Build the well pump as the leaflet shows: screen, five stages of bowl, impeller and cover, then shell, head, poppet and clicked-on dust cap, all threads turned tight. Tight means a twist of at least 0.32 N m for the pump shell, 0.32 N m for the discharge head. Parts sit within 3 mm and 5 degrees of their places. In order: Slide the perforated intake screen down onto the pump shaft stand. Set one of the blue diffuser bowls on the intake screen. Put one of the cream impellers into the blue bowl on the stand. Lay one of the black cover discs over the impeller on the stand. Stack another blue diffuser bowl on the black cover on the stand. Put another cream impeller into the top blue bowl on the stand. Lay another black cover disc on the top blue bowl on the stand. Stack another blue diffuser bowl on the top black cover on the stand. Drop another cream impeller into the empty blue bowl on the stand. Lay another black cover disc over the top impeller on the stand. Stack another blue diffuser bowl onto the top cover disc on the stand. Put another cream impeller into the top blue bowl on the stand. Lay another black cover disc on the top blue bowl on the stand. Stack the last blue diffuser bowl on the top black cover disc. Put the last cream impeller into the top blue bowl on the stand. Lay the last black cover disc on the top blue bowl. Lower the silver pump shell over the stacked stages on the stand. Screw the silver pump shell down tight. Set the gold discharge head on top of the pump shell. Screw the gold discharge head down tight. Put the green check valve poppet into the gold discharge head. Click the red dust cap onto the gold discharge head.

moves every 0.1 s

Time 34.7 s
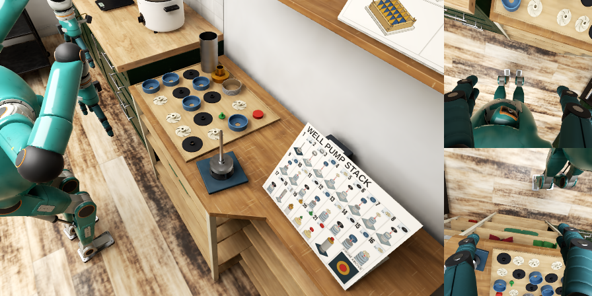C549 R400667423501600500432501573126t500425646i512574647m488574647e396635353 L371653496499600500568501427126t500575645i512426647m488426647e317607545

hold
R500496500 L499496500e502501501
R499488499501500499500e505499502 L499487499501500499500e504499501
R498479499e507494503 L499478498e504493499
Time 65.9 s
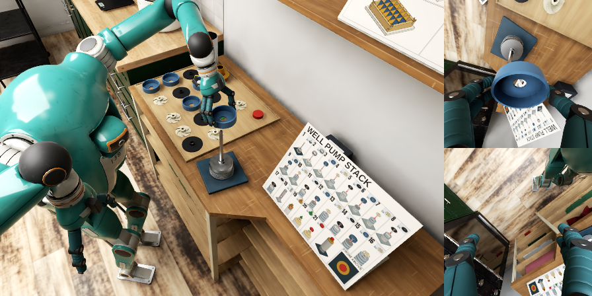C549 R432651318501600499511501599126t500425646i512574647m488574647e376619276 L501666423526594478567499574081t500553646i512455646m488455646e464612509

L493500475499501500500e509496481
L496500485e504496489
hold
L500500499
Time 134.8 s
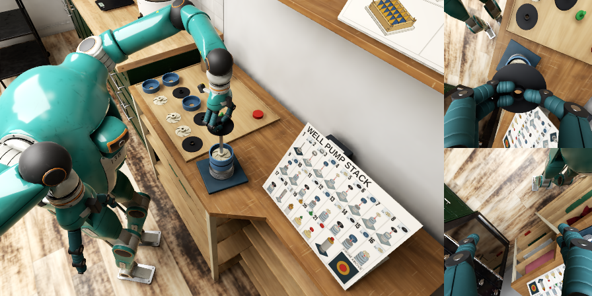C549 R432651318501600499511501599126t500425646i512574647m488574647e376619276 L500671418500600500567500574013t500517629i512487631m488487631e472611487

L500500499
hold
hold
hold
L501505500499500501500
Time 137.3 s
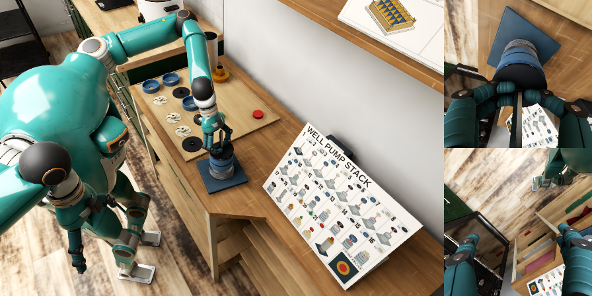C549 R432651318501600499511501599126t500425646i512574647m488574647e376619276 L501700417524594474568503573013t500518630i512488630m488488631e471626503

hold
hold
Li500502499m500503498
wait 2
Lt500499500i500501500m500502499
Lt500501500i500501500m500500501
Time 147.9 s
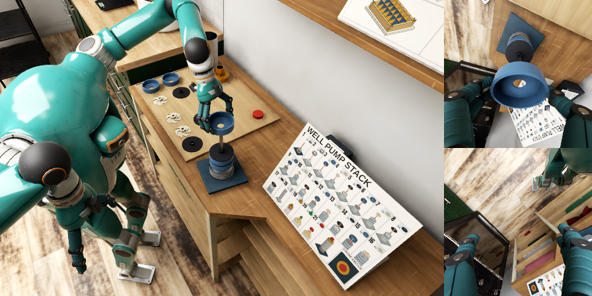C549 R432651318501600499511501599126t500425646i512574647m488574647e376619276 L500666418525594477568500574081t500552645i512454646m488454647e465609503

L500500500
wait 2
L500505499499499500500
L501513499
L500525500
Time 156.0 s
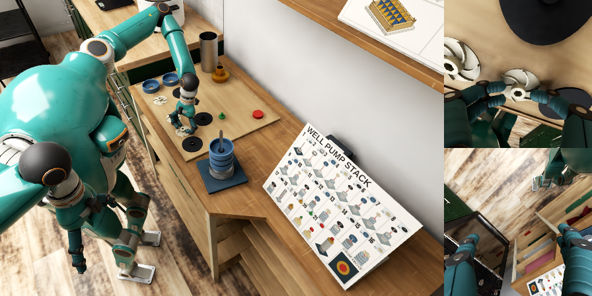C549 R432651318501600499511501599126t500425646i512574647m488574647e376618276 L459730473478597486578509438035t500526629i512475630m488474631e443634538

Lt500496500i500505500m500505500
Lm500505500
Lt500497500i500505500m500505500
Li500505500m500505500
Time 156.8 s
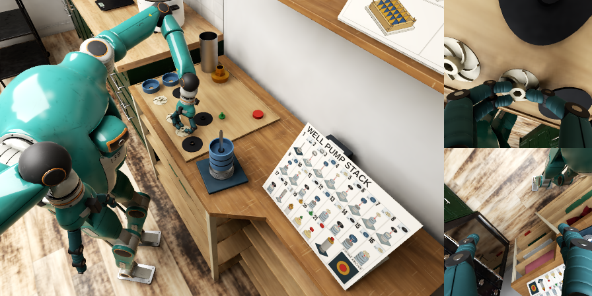C549 R432651318501600499511501599126t500425646i512574647m488574647e376618276 L459730473478597486578509438018t500520630i512484630m488485631e443634538

Lt500501500i500505500m500505500
Li500504501m500499500
Lt500499499i500501500m500501499
Lt500495498m500502498
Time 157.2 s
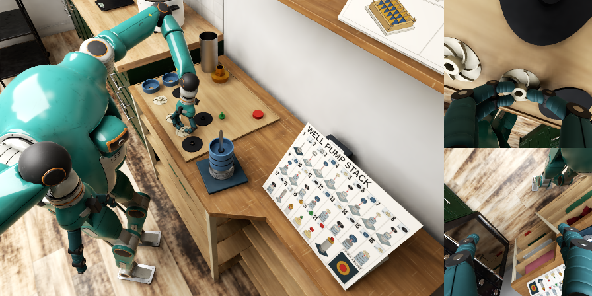C549 R432651318501600499511501599126t500425646i512574647m488574647e376618276 L459730473478597486578509438017t500521630i512487630m488487631e443634538

L500501500500501500500
Li500501500m500503499
L500496500
L500490500
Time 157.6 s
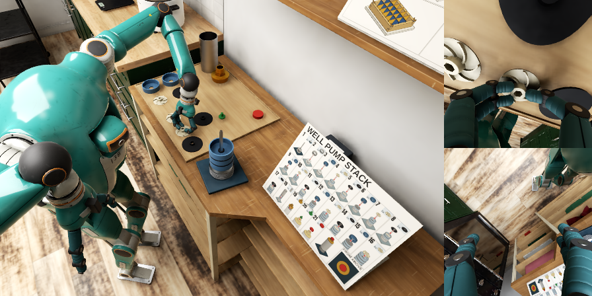C549 R432651318501600499511501599126t500425646i512574647m488574647e376618276 L459730473478597487578509438016t500519629i512486630m488487631e443633538

L500480500t500497499i500502499
L501472499500499500500
L505465493500494500500t500498500e495482500
L511461486500489500500
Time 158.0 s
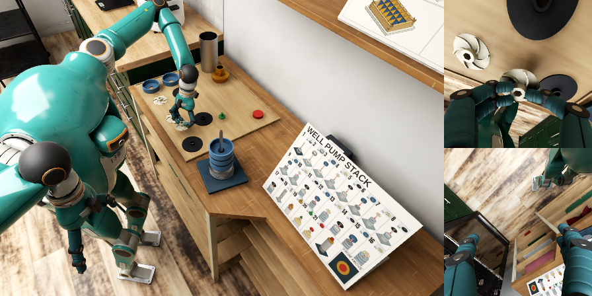C549 R432651318501600499511501599126t500425646i512574647m488574647e376618276 L459721473479597486579509439016t500519629i512486631m488486631e440628539

L515463480500485501500
L517468477499483501500
L518470476499481500500
L518470476500481500500
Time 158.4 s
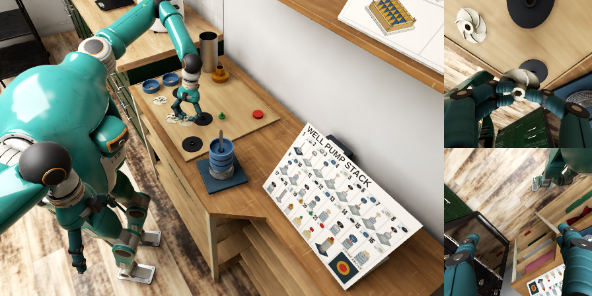C549 R432651318501600499511501599126t500425646i512574647m488574647e376619276 L466706464482597481590509458016t500519630i512486631m488487631e443623536

L518471476500481500500
L518471476500482500500
L519471476499481500500
L518471476499481500500e512487486
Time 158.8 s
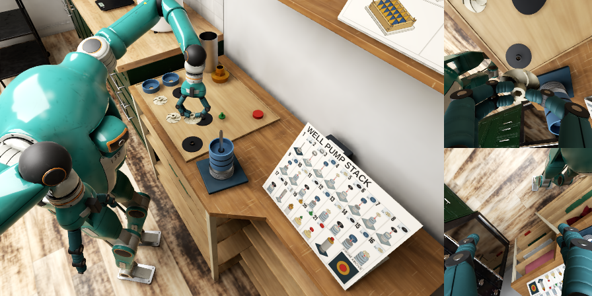C549 R432651318501600499511501599126t500425646i512574647m488574647e376619276 L473693454488597478598509485016t500519630i512486631m488487631e448619531

L518471476500481500500e512485485
L518470476500482500500
L519470475499482500500
L520473474500481501500
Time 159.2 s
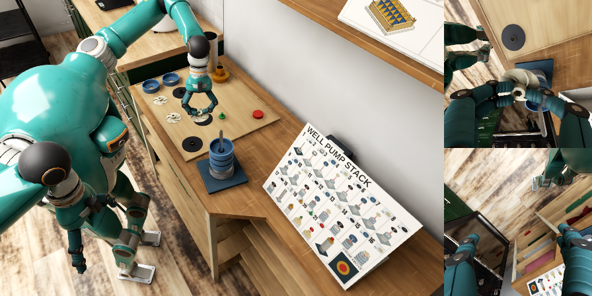C549 R432651318501600499511501599126t500425646i512574647m488574647e376619276 L481680443495597475599508512016t500519630i512486631m488487631e454614524

L524474468500482500500
L528477463500485500500
L529485462499489500500
L528493464499494500500
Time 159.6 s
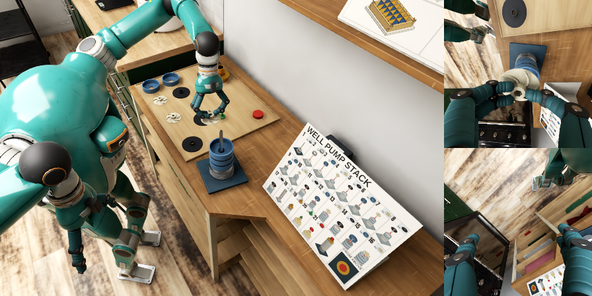C549 R432651318501600499511501599126t500425646i512574647m488574647e376619276 L494669427501597474592509538016t500519630i512486630m488487631e462610510

L522499473500497499500
L514501482
L507501491
hold
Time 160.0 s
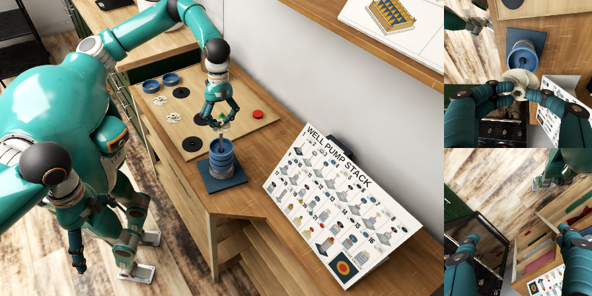C549 R432651318501600499511501599126t500425646i512574647m488574647e376619276 L500669418502597474591509540016t500519630i512486630m488487631e467610500

hold
L500500500
hold
hold
hold
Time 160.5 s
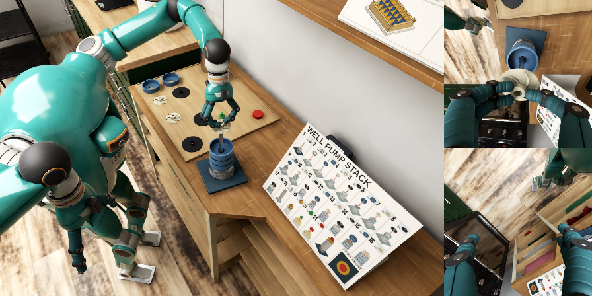C549 R432651318501600499511501599126t500425646i512574647m488574647e376619276 L501669418502597474591509540016t500519630i512486630m488487631e467610500

L500504500e499498500
L500509500499499500500
L500510500499498500500
L501510501
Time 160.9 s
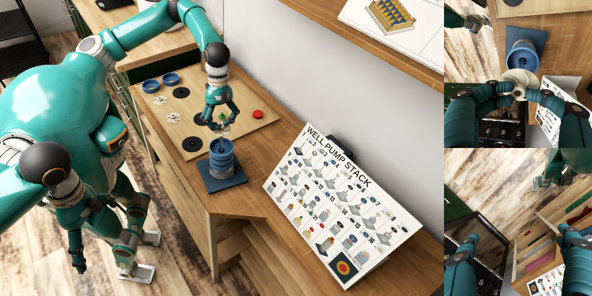C549 R432651318501600499511501599126t500425646i512574647m488574647e376619276 L500672418503596474591509541016t500519630i512486630m488487631e467611500

L501508500
L500507500
L499506500
L500505500
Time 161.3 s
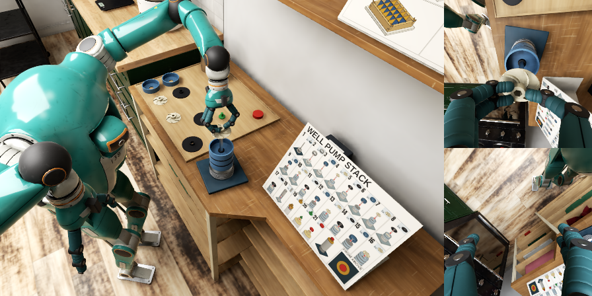C549 R432651318501600499511501599126t500425646i512574647m488574647e376619276 L501675418503596473591509542016t500519630i512487630m488487631e468612501

L500504500
hold
hold
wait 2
L500508500
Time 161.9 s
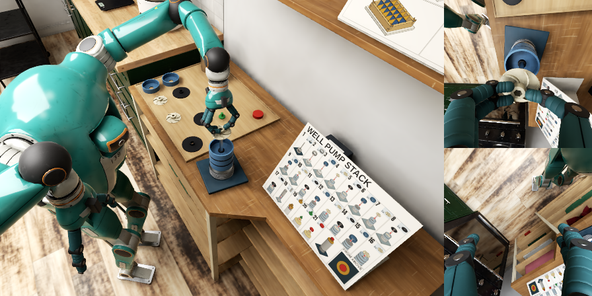C549 R432651318501600499511501599126t500425646i512574647m488574647e376619276 L501676418503596474591509542016t500519630i512487630m488487631e468613501

L500516500
L500523500
L500526501t500497499m500504498
L500529501
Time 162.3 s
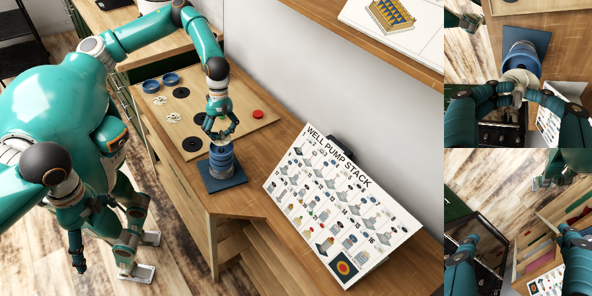C549 R432651318501600499511501599126t500425646i512574647m488574647e376619276 L501684418503596474590509542016t500519630i512487630m488487631e469617500

L500529500
L500523500
L500515500
L500508501t500498499
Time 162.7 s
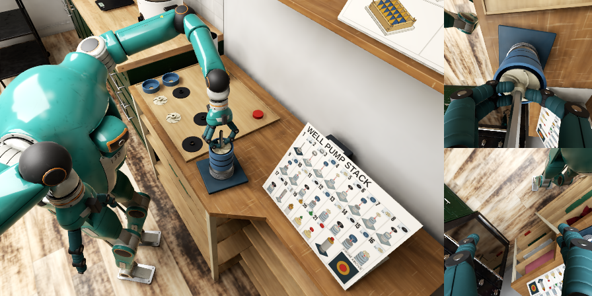C549 R432651318501600499511501599126t500425646i512574647m488574647e376619276 L501695418503596473591509542015t500519630i512487630m488487631e471621500

hold
L500501500
hold
hold
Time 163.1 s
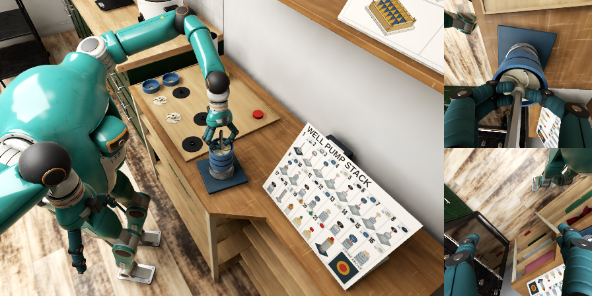C549 R432651318501600499511501599126t500425646i512574647m488574647e376619276 L501696418503596474591509542016t500519630i512487630m488487631e471622500

hold
Lt500499500i500501500m500502499
Lt500499500i500501500m500500501
Lt500502500i500498500m500498500
Lt500503500i500497500m500497500
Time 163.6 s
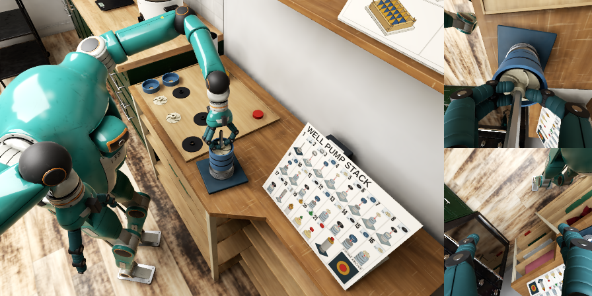C549 R432651318501600499511501599126t500425646i512574647m488574647e376619276 L501696418503596474591509542016t500520630i512486631m488486632e471622500

L500500500t500505500i500495500m500495500
Lt500506500i500492500m500491500
Lt500503499i500493500m500493499
hold
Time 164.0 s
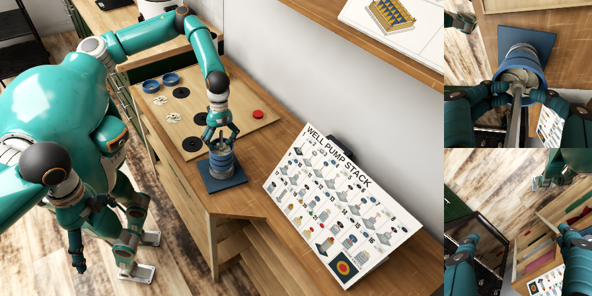C549 R432651318501600499511501599126t500425646i512574647m488574647e376619276 L501696418503596473591509542030t500525630i512479630m488478631e471622500

hold
Lt500499500
L500497500
L501492501
L501487501
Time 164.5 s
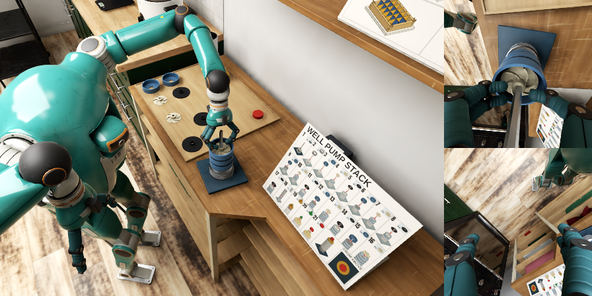C549 R432651318501600499511501599126t500425646i512574647m488574647e376619276 L501694418503596473591509542030t500524629i512477631m488477631e471621500

L501484500
L501486500
L501492500
hold
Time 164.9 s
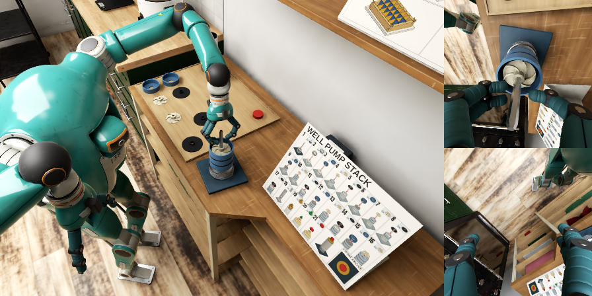C549 R432651318501600499511501599126t500425646i512574647m488574647e376619276 L501689418503596473590509542030t500524629i512477631m488477631e470619500

hold
hold
hold
L496498507t500501500i500498500m500498500
L492497516
